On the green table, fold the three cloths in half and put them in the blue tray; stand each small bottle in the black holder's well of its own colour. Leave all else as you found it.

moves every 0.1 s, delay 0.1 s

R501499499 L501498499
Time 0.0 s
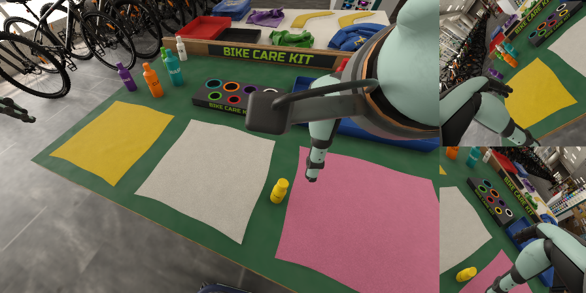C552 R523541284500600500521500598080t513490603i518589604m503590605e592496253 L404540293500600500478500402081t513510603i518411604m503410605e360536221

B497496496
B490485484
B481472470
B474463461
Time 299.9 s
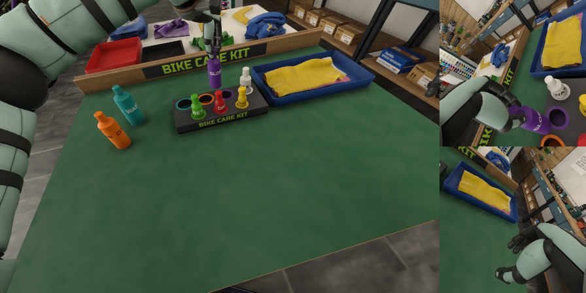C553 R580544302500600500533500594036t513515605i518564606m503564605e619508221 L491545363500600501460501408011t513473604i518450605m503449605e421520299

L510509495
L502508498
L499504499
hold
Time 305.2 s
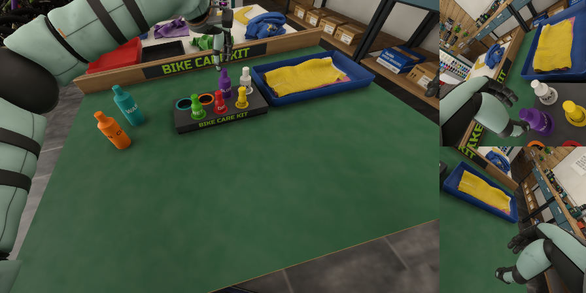C553 R580544302500600500533500594036t513515605i518564606m503564605e619508221 L494550361503600499460500408037t512485605i518436605m503436605e422522300

L460491479500502500500
L459492479500502501500t500502500i500498500m500498500
L459493479500502501500e464494480
L460493479500502501500e466494478
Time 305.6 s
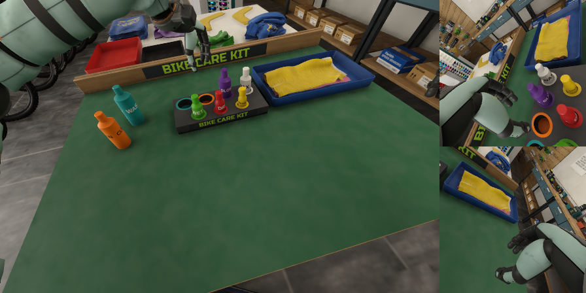C553 R580544302500600500533500594036t513515605i518564606m503564605e619508221 L479546353503600500457501410039t512487605i517435605m503435605e406520294

L460493478
L459495478499502501500
L459496478499502501500
L460497478499502501500
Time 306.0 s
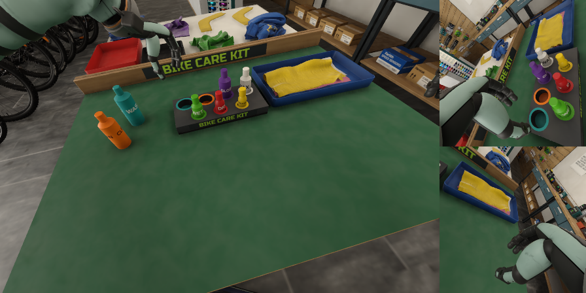C553 R580544302500600500533500594036t513515605i518564606m503564605e619508221 L461544344502600500455501411042t512488605i518434605m503434605e390518283

L460498478500502500500
L460499478500502500500
L460500478499502501500
L461502478499502501500
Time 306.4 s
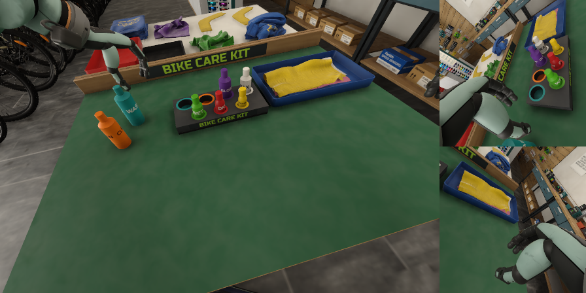C553 R580544302500600500533500594036t513515605i518564606m503564605e619508221 L444543335501600501452501412042t512488605i518434605m503434605e377517267

L465504481500502501500
L470506484
L475508487499501500500
L480508489499501500500
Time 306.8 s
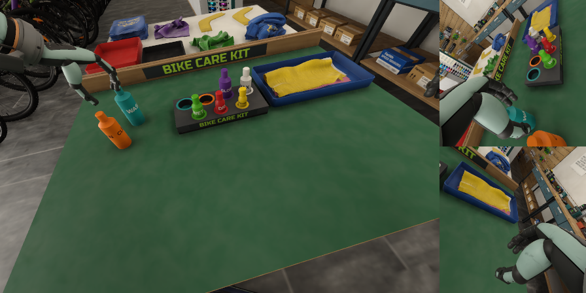C553 R580544303500600500533500594036t513515605i518564606m503564605e619508222 L429546327500600501450501413042t512488605i518434605m503434605e371515251

L486506492
L491503495
hold
hold
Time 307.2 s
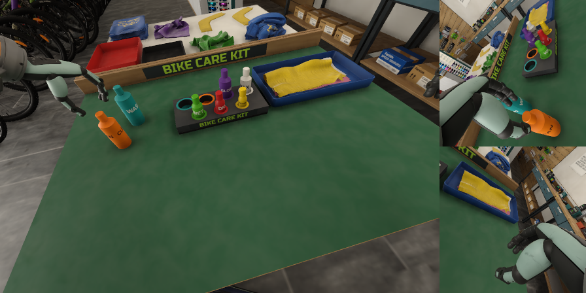C553 R580544303500600500533500594036t513515605i518564606m503564605e619508222 L422549324500600500449500414042t512488605i518434605m503434605e369514243

hold
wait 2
L501498499
hold
hold
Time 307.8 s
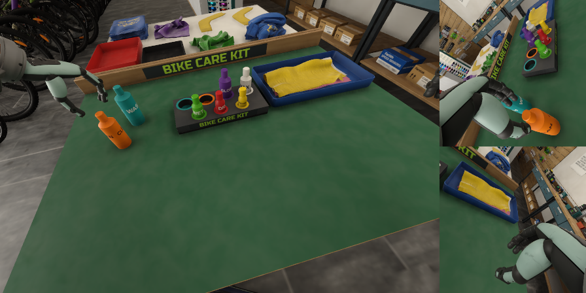C553 R580544303500600500533500594036t513515605i518564606m503564605e619508222 L422549324500600500449500414042t512488605i518434605m503434605e369514243

hold
L500500499
L500502499t501499500
L500504499501501500500t501495500i500503500m501502500
L500507498t500497500i500502500
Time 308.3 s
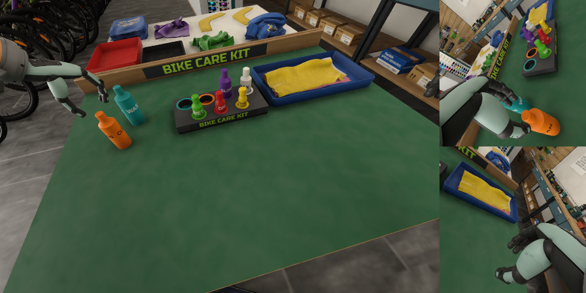C553 R580544303500600500533500594036t513515605i518564606m503564605e619508222 L422550324500600500449500414042t512488605i518434605m503434605e369514243

L500509498t500496500i500502500
L500510499500500501500t500492498i500506499m500503499
L501510499t500499500i500501500m499500500
L501508499t500495500i500504500m500502500
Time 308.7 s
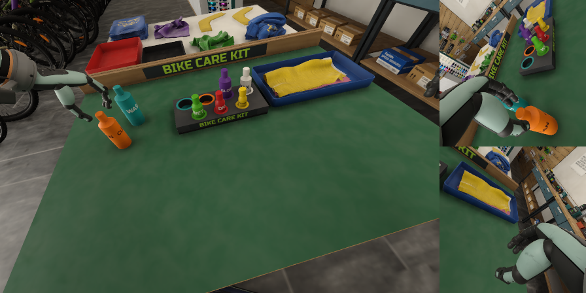C553 R580544303500600500533500594036t513515605i518564606m503564605e619508222 L422554324500600501448500414033t513482604i518437605m504436605e369514243

L500505499t500502501i500500501
L499502499m500502500
Lt500503500i500499500
hold
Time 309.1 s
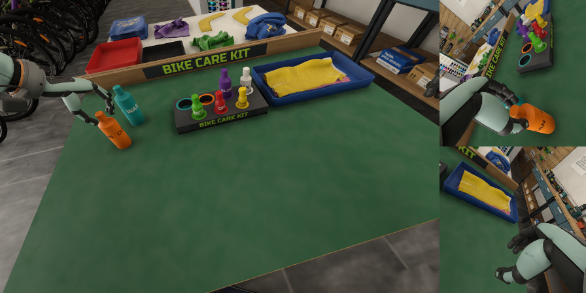C553 R580544303500600500533500594036t513515605i518564606m503564605e619508222 L422557324499600500448500414030t513481605i518439606m504438605e369514242

Lt500497500i500505500m500502501
Lt500495500m500504500
Lt500495500i500506500m500505500
Lt500495500i500507500m500506500
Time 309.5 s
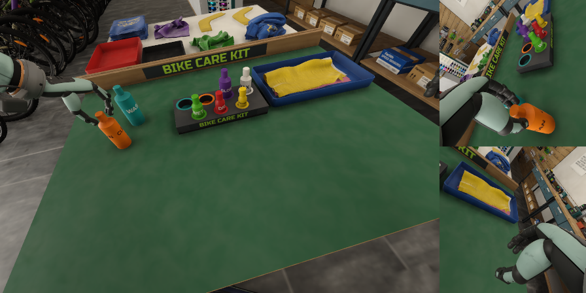C553 R580544303500600500533500594036t513515605i518564606m503564605e619508222 L422557324499600500448500414025t513479605i518443606m503441605e369514242

Lt500496500i500506500m500505500
Lt500496500i500507500m500505500
Lt500501500i500504500m500505500
Li500501499m500505500
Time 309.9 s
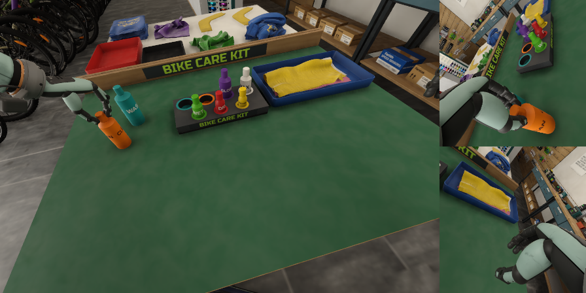C553 R580544303500600500533500594036t513515605i518564606m503564605e619508222 L422557324499600500448500414016t513476605i518449606m503447605e369514243

Lm500505500
Lm500506500
Lm500504500
Lt501492498i499505499m500501499
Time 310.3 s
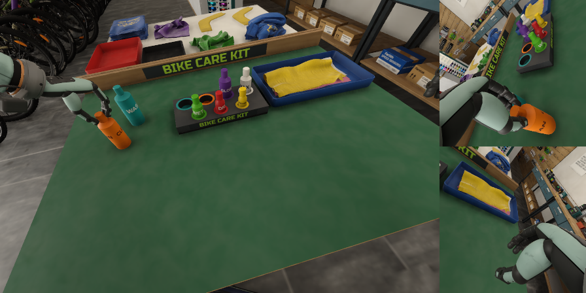C553 R580544303500600500533500594036t513515605i518564606m503564605e619508222 L422557324499600500448500414015t513478605i518449605m503453606e369514242

Lt501485496i499508497m500502497
Lt501482495i499510497m500504497
Lt501487496i500508497m500504498
hold
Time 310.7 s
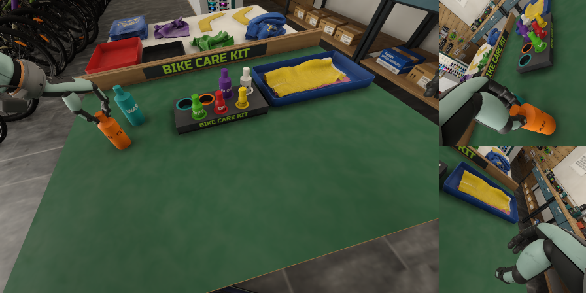C553 R580544303500600500533500594036t513515605i518564606m503564605e619508222 L422557324499600500448500414012t513475604i518450605m503452605e369514242

Lt501488497
hold
hold
L501496499
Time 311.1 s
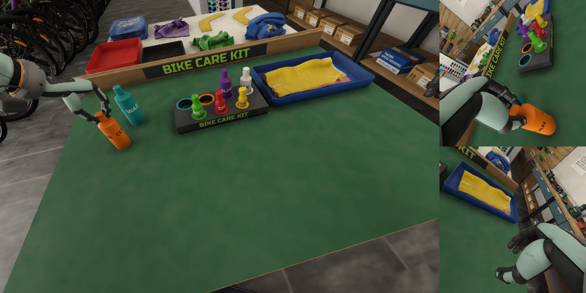C553 R580544303500600500533500594036t513515605i518564606m503564605e619508222 L422557324499600500448500414012t513476604i518450605m503453605e369514242

L501492499
L500486499
L500481499
L501476499t501487496i499509497
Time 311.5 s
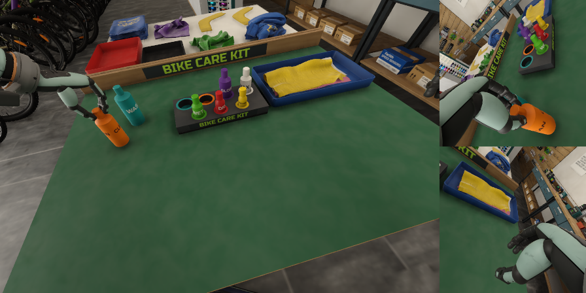C553 R580544303500600500533500594036t513515605i518564606m503564605e619508222 L422554324499600500448500414012t512475604i518450605m503453605e369514243

L504474500t501485495i499510496m501504498
L513477504500499500500t501484495i499511496
L523483509500498499500t502483495i499512496m501505498
L530490512500497500500
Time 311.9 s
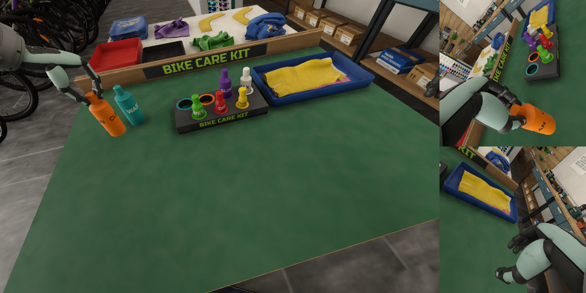C552 R580544303500600500533500594036t513515605i518564606m503564605e619508222 L426544326500600500449500414011t512475604i519450605m504452605e370514247

L533495514501497500500i498512495
L532497517501497499500
L530498520501496499500e518504537
L528498523501496500500
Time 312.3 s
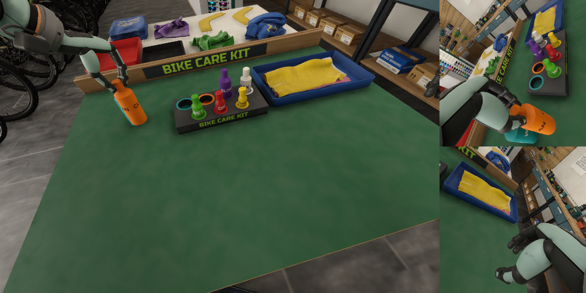C553 R580544302500600500533500594036t513515605i518564606m503564605e619508221 L440543333500600500454500411011t512475604i517450605m504452605e374517261

L525497526501497500500
L523498528500497499500
L522498529501496499500
L523498527501496500500
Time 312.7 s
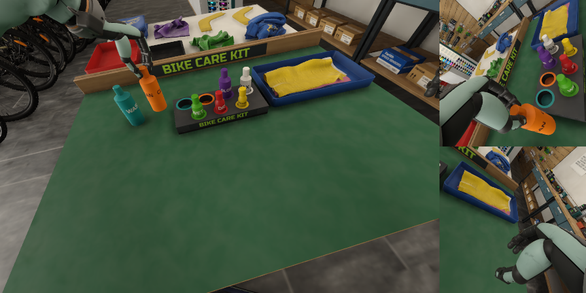C553 R580544302500600500533500594036t513515605i518564606m503564605e619508221 L451542345501600500458500409011t512475604i517450605m504452605e384518276

L525499524501496500500
L527498520501496500500
L529498515501497500500
L530498509501497500500
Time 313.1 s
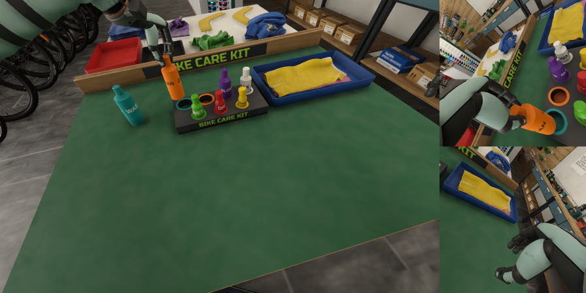C553 R580544302500600500533500594036t513515605i518564606m503564605e619508221 L462542355501600500464500407011t512475604i517450605m504452605e396519287

L531499505501497499500
L532499503501497499500
L529501502501497500500
L519505500
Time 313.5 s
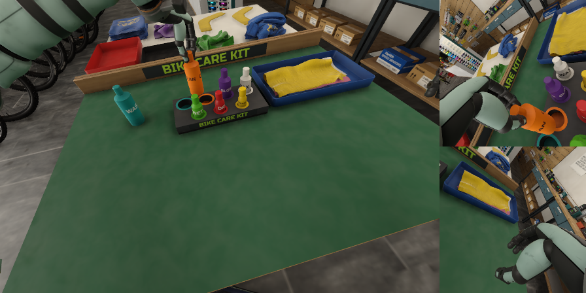C553 R580544302500600500533500594036t513515605i518564606m503564605e619508221 L476543358501600501468501405011t512475604i517450605m504452605e407519294

L508508499
L502508499
L499504499
L499501498
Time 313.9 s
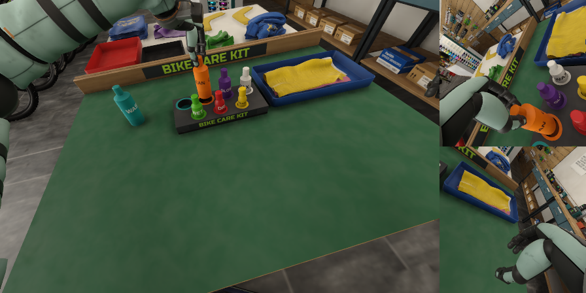C553 R580544302500600500533500594036t513515605i518564606m503564605e619508221 L480547358501600501469502405011t512475604i517450605m504452605e411520296

hold
hold
hold
L499498499
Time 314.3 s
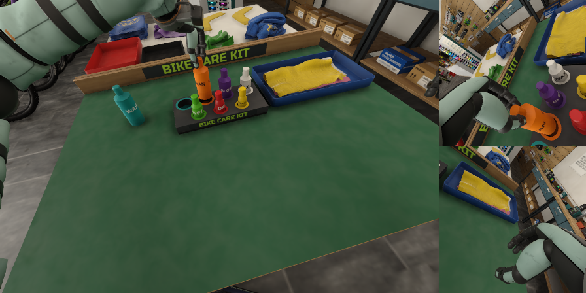C553 R580544302500600500533500594036t513515605i518564606m503564605e619508221 L480547358501600501469502405011t512475604i517450605m504452605e410520296

hold
L498498499
hold
hold
hold
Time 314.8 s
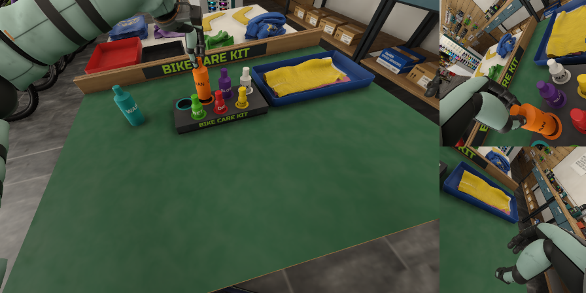C553 R580544302500600500533500594036t513515605i518564606m503564605e619508221 L479547358501600501469502405011t512475604i517450605m504452605e410520296

L500499499499500500500
L501501499
L501501499
L500501499
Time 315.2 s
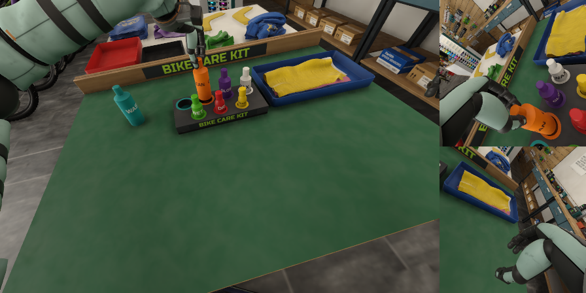C553 R580544302500600500533500594036t513515605i518564606m503564605e619508221 L480548358501600500469501405011t512475604i517450605m504452605e410521296

L499501499
L499501499
L499502499
L500503499
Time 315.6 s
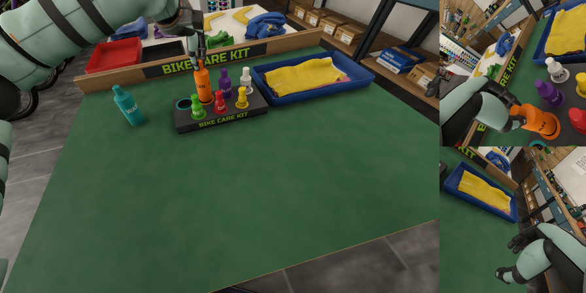C553 R580544302500600500533500594036t513515605i518564606m503564605e619508221 L480549358501600500469501405011t512475604i517450605m504452605e410521296

L500504499
L500505499
L499505498
L499504498
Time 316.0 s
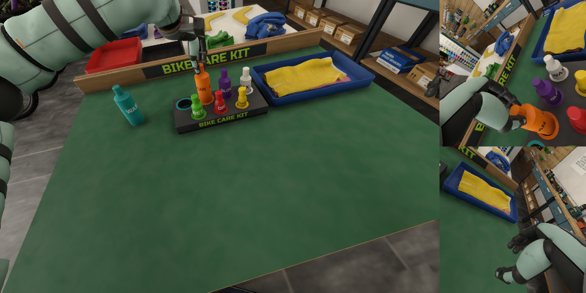C553 R580544302500600500533500594036t513515605i518564606m503564605e619508221 L480552359501600500469501405011t512475604i517450605m504452605e410523296

L499503499
L500503499
L500502499
L499501499
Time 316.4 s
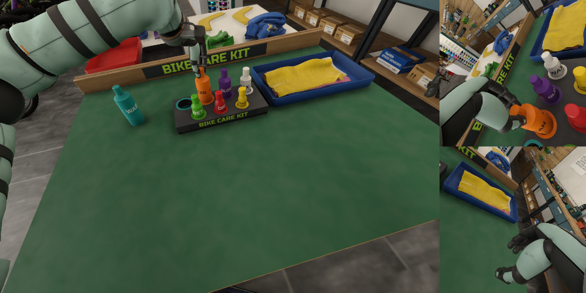C553 R580544302500600500533500594036t513515605i518564606m503564605e619508221 L480554358501600500469501405011t512475604i517450605m504452605e409524296

hold
L500499499
hold
hold
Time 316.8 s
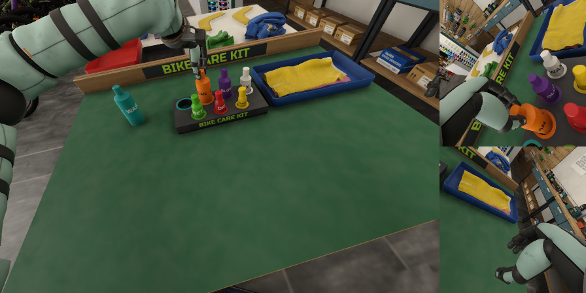C553 R580544302500600500533500594036t513515605i518564606m503564605e619508221 L480555359501600500469501405011t512475604i517450605m504452605e409524296

hold
Lt502491498i500506498m500502499
Lt499500500i500501500m500501500
Lt500501500i500499500m500499500
Lt500501500i500498500m500498500
Lt500501500i500498500m500497500
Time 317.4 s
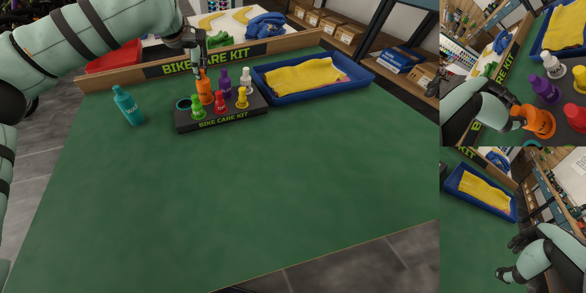C553 R580544302500600500533500594036t513515605i518564606m503564605e619508221 L480555359501600500469501405014t512477605i518449606m504452605e409524297

Lt500502500i500497500m500497500
Lt500508500i500492500m500489500
Li500491500m500488500
Lt500504500
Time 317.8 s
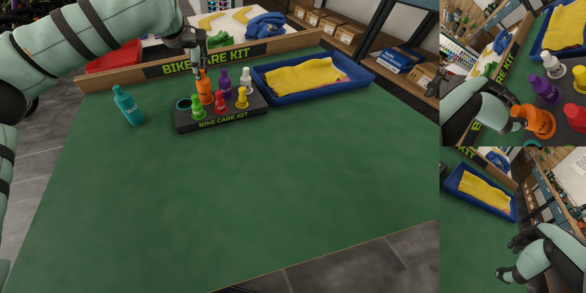C553 R580544302500600500533500594036t513515605i518564606m503564605e619508221 L480555359501600500469501405022t512480605i518445605m504447605e409524297

hold
hold
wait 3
L499496498i500499500
L499493498t501501500m500499500
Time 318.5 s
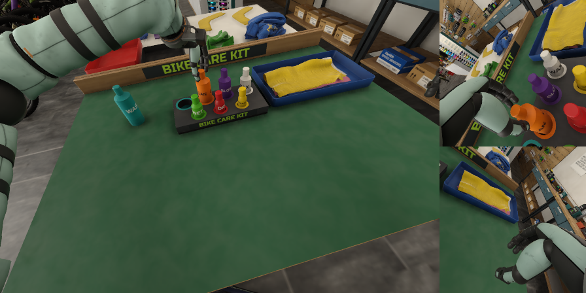C553 R580544302500600500533500594036t513515605i518564606m503564605e619508221 L480555359501600500469501405034t512484605i518438605m504437605e409524297

L499488499i500499500
L499484499i500498500m500498500
L496481498t500501500m500499500
L489480496t500502500i500498500m500499500
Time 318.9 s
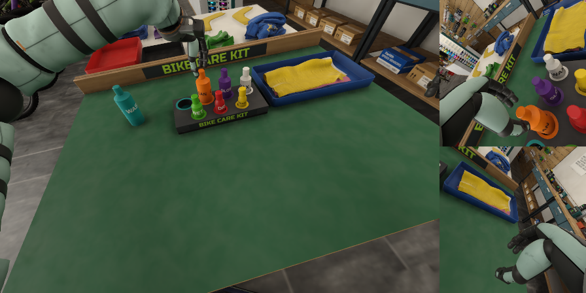C553 R580544302500600500533500594036t513515605i518564606m503564605e619508221 L479551358501600500469501405036t513485605i518437606m504436605e410522296

L474485493500499500500m500499500
L461491490i500499500m500498500
L455494489m500499500
L454496489499499501500t500502500i500499500m500499500
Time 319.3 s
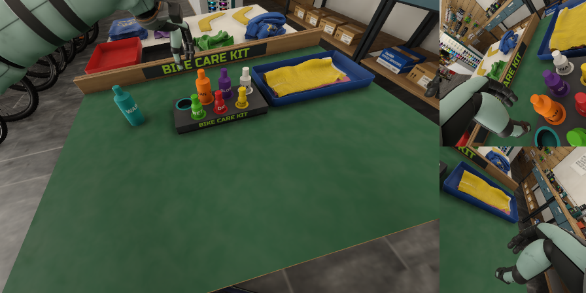C553 R580544302500600500533500594036t513515605i518564606m503564605e619508221 L469545356501600501470501405039t513486605i518435606m504435606e402520292

L455496488
L456496489i500499500m500499500
L459497490500499500500i500499500
L462500490
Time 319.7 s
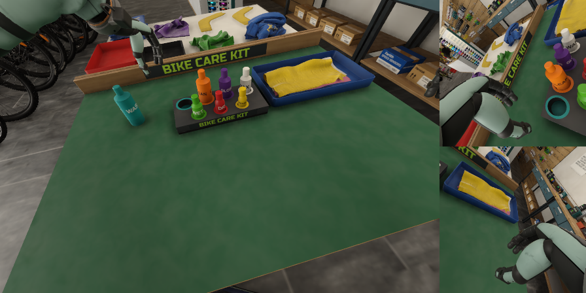C553 R580544302500600500533500594036t513515605i518564606m503564605e619508221 L449544352501600500471500404041t513488605i518434605m504434606e388520281

L464502491499499501500
L466502492
L470502493500499500500
L476503493500499500500
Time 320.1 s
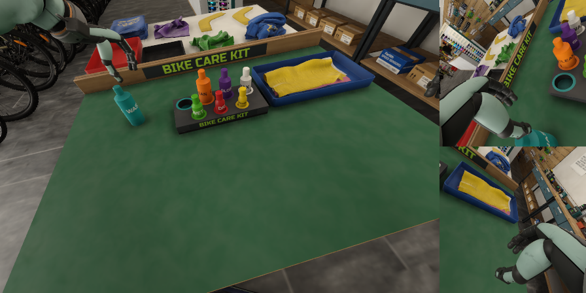C553 R580544302500600500533500594036t513515605i518564606m503564605e619508221 L434545348500600500472500404042t513488605i518434605m504433606e379519271

L483501495
L490500497
L496499498
L499499498
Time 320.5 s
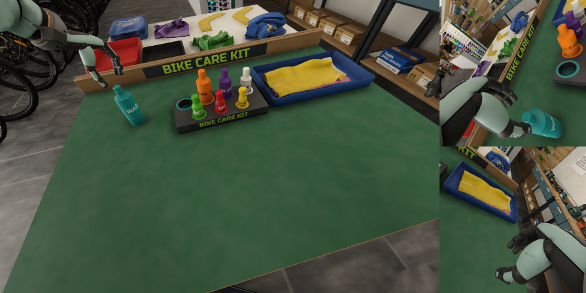C553 R580544302500600500533500594036t513515605i518564606m503564605e619508221 L425546346501600500473500404042t513488605i518434605m504433606e376519265

hold
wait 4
L501498499
hold
hold
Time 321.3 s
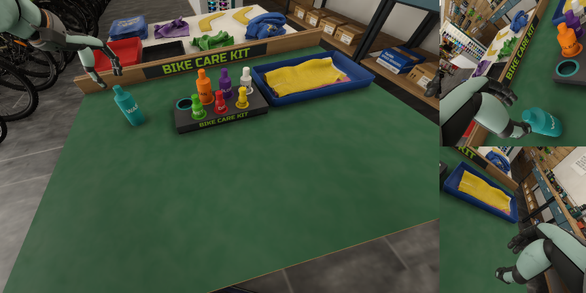C553 R580544302500600500533500594036t513515605i518564606m503564605e619508221 L425546346500600500473500404042t513488605i518434605m504433606e376519265

hold
L501500499
L501502499t500499500i500501500m500501500
L500504499t500494499i500503499m500502499
L500506498t500497500i500502500m500503500
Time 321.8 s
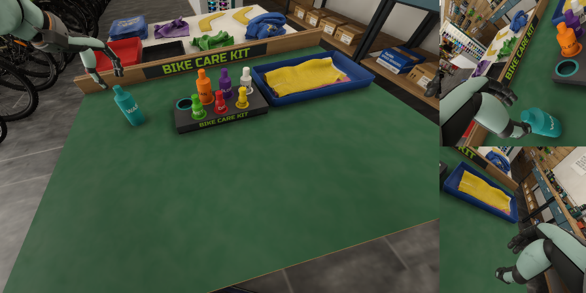C553 R580544302500600500533500594036t513515605i518564606m503564605e619508221 L426548346500600500473500404041t513488605i518434605m504434606e376519265

L500509498t500497500i500502500m500502500
L500510499t500493499i500505500m500503500
L500510499t500499500i500501500m500501500
L500508499t500494499i500504499m500503499
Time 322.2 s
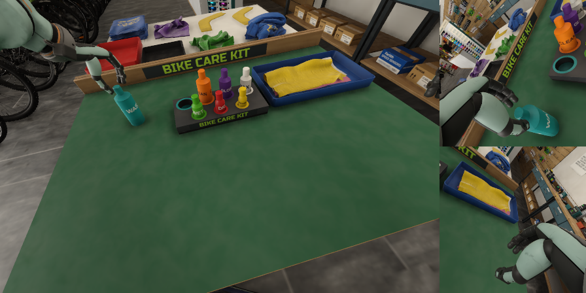C553 R580544302500600500533500594036t513515605i518564606m503564605e619508221 L426552346500600500473500404031t513481604i518438605m504437605e375520265

L501504499t500502500i500500501m500501500
L501502499i500500501
L500500499i500499500
hold
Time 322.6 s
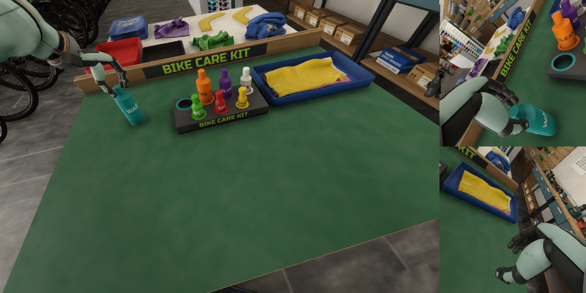C553 R580544302500600500533500594036t513515605i518564606m503564605e619508221 L426555346500600500473500404031t513482604i518439606m504438605e375520264

hold
Lt500498500i500503500m500503500
Lt500495500i500504500m500505500
Li500504500m500505500
Lt500496500i500504500m500505500
Lt500497500i500504500m500505500
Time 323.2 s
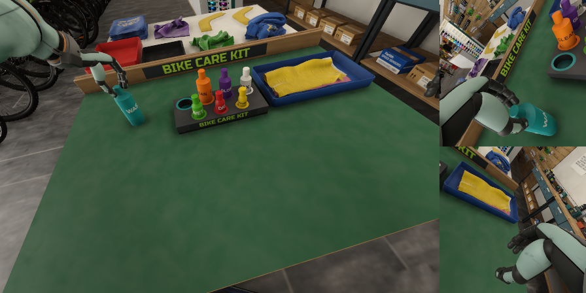C553 R580544302500600500533500594036t513515605i518564606m503564605e619508221 L426555346500600500473500404024t513479604i518442605m504442605e375520264

Lt500497500i500504500m500505500
Lt500497500i500504500m500505500
Lt500496500i500504500m500505500
Lt500501500i500505500m500505500
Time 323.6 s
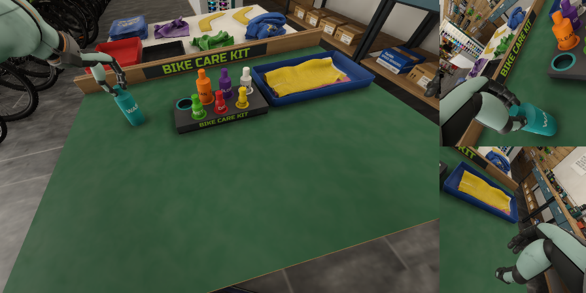C553 R580544302500600500533500594036t513515605i518564606m503564605e619508221 L426555346500600500473500404016t513476604i518447605m504448605e375520264

Li500505500m500500499
Lt500495499i500502499m500501499
Lt501487497i500504498m500503499
Lt501482495i499507497m500505498
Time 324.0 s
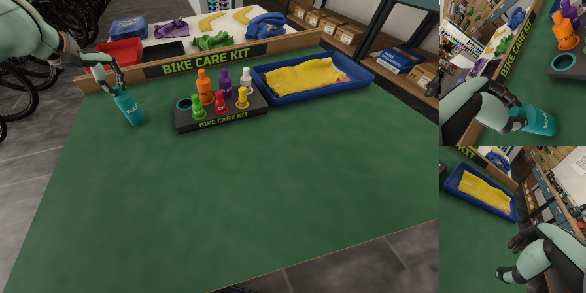C553 R580544302500600500533500594036t513515605i518564606m503564605e619508221 L426555346500600500473500404015t513477605i518450606m504450605e375520264

Lt501487496i499506497
Li499507498m500506498
hold
Li500508498
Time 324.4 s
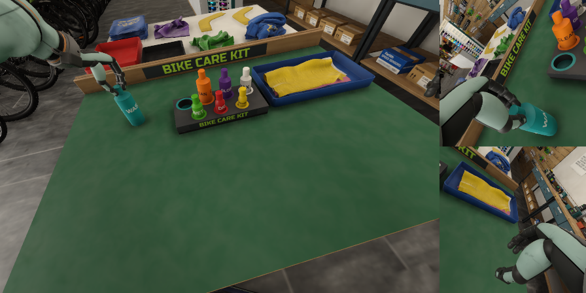C553 R580544302500600500533500594036t513515605i518564606m503564605e619508221 L426555346500600500473500404012t513474604i517449605m503450605e375520264

hold
hold
L500496499t501486496i499508497
L500493499
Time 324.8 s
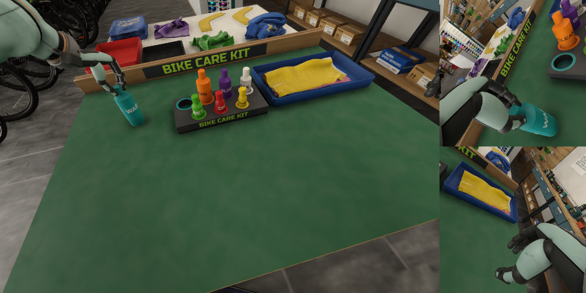C553 R580544302500600500533500594036t513515605i518564606m503564605e619508221 L426555346500600500473500404012t513475604i518450605m503451605e375520264

L500487499m501506497
L501481498
L501476498
L502474499t501484495i500510497e506494507
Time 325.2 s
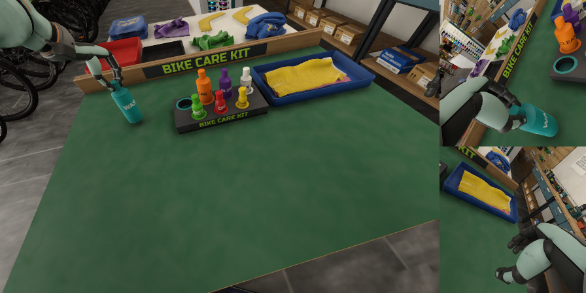C553 R580544302500600500533500594036t513515605i518564606m503564605e619508221 L426550346500600500473500404012t513475604i517450605m504451605e375519265

L509476501t501483494i500510496m500507497
L517480502501500501500
L524488504
L529494505
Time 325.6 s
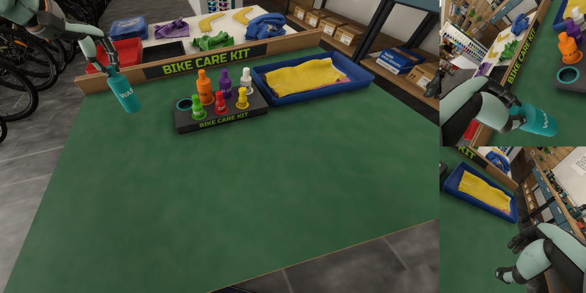C552 R580544303500600500533500594036t513515605i518564606m503564605e619508221 L429541347500600500473500404011t513474604i518450605m503451605e378518269

L531498505
L532498505
L531498505
L531498505
